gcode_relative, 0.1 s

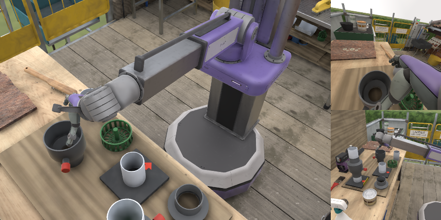R 807 -87 1078, 38 -29 -88, -61 -79 0, 93, tips 15 -25 115, 21 118 110, 4 119 114, -13 119 111, -29 115 88. Base. Camera 1076 483 1779, -51 -42 -75, -63 77 0

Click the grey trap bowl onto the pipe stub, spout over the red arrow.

G91 G1 X2.1 Y-2.1 Z-1.3
